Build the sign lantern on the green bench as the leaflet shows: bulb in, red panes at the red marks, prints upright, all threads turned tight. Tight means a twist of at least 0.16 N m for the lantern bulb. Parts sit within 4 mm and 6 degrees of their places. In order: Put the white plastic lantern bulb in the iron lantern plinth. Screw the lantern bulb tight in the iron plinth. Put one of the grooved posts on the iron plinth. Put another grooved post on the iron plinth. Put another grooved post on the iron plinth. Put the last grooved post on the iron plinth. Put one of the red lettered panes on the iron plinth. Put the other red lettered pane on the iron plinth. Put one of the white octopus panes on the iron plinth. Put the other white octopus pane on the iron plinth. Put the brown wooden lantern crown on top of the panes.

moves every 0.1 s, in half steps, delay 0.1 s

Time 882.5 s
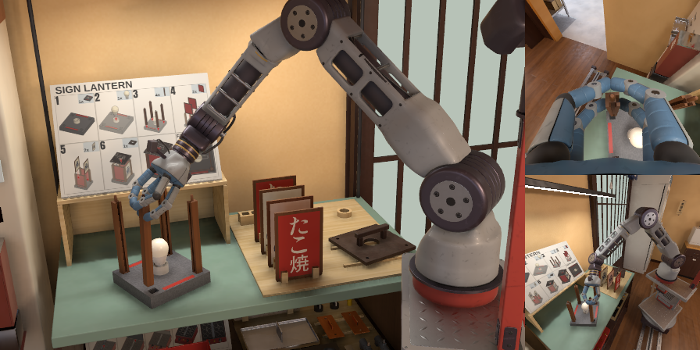C522 R424652574440564453437498577000t518493642i518503641m482514645r482486646e521550563

Rt500501500i500499500m500485494r500515494
Rt500493503i500508504m500495499r500505499
Rt500493502i500510504m500496499r500504499
Rt500495501i500507502m500495498r500506498
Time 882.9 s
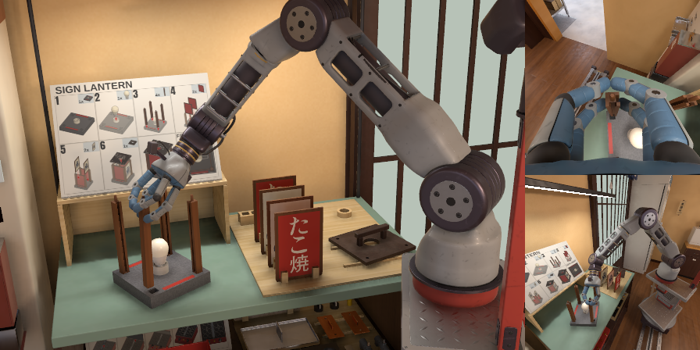C522 R425652574440564453437498577002t518489644i518507643m482515646r482485647e521550564

Rt500508496i500490494m500481491r500519491
Rt500519491i500475486m500469483r500531483
Rt500519491i500474485m500466481r500534481
Rt500511494i500484491m500470484r500530483
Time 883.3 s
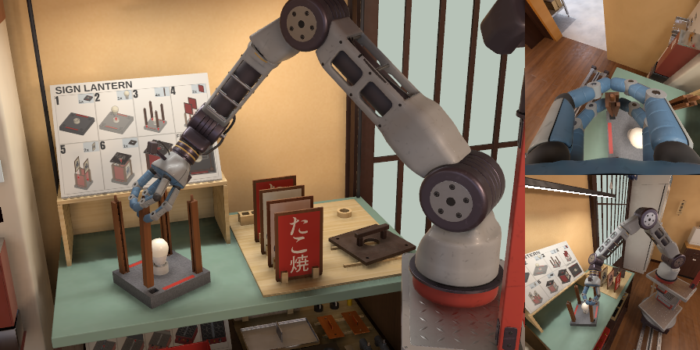C522 R425652574440564453437498577000t518493642i518503640m482514646r482486646e521550564

Rt500504498i500493497m500479491r500521490
Rt500497501i500503502m500489496r500512496
Rt500492503i500510505m500497499r500504499
Ri500510504
Rt500499500i500501500m500490496r500510496
